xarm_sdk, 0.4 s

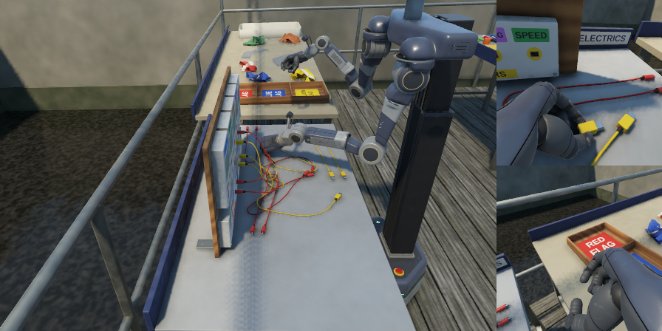R 457 -466 244, 49 38 -79, 64 -76 3, 14, tips 17 27 106, 17 68 108, 6 43 74, -10 41 66, -21 39 60. L 557 -71 13, 7 -67 -74, -100 -6 -4, 4, tips 18 -31 125, 16 -58 125, 6 -44 73, -10 -40 64, -21 -39 58. Base. Camera 562 1380 809, 5 -85 -53, -100 -4 -3
right.set_servo_cartesian([456.7, -466.0, 244.3, 177.6, -38.1, 41.5])
right.set_gripper_position(120)
right.move_thumb(17.2, 26.9, 106.0)
right.move_index(17.2, 67.5, 107.6)
right.move_middle(6.5, 43.4, 74.4)
right.move_ring(-9.8, 40.6, 65.8)
right.move_little(-21.5, 38.9, 59.5)
left.set_servo_cartesian([556.6, -71.1, 13.0, -177.2, -41.9, -88.3])
left.set_gripper_position(37)
left.move_thumb(18.2, -31.5, 124.8)
left.move_index(15.8, -57.7, 125.5)
left.move_middle(6.5, -43.7, 72.6)
left.move_ring(-9.7, -40.2, 64.2)
left.move_little(-21.1, -39.2, 57.7)
base.move(0.0, 0.0, 0.0)

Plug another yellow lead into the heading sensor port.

right.set_servo_cartesian([456.9, -465.9, 244.3, 177.5, -38.1, 41.6])
right.set_gripper_position(118)
right.move_thumb(17.2, 26.7, 106.0)
right.move_index(17.1, 68.1, 108.4)
right.move_middle(6.5, 43.4, 74.6)
right.move_ring(-9.8, 40.7, 65.8)
right.move_little(-21.3, 38.9, 59.6)
left.set_servo_cartesian([554.6, -68.1, 60.1, -177.5, -41.7, -83.4])
left.set_gripper_position(0)
left.move_thumb(17.0, -47.8, 119.5)
left.move_index(18.8, -42.3, 119.5)
left.move_middle(6.5, -43.7, 68.8)
left.move_ring(-9.7, -40.2, 60.4)
left.move_little(-20.3, -39.7, 54.2)
